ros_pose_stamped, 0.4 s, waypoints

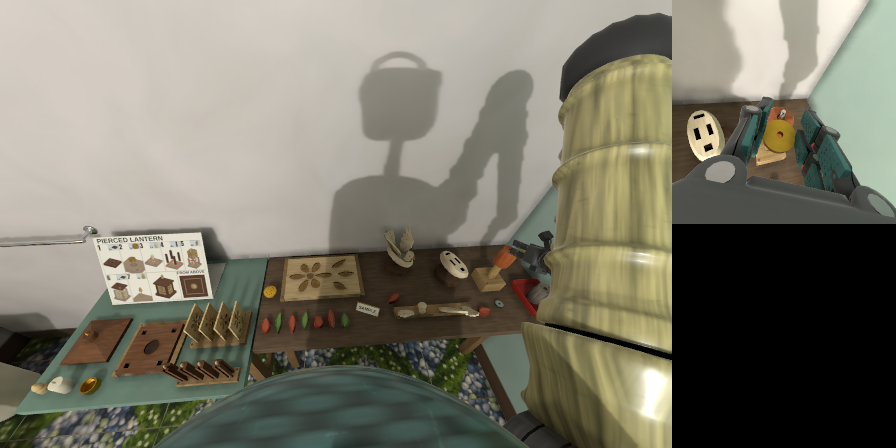R 589 -728 297, 74 -34 -57, -42 -91 -1, 40. Camera 133 -9 917, 72 -7 -69, -9 -100 0
pose: {position: {x: 0.5887, y: -0.7279, z: 0.2966}, orientation: {x: 0.866, y: -0.194, z: 0.451, w: 0.096}}
gripper: {position: 0.0398}

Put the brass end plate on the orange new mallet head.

pose: {position: {x: 0.5971, y: -0.7322, z: 0.2955}, orientation: {x: 0.866, y: -0.194, z: 0.451, w: 0.097}}
gripper: {position: 0.0304}
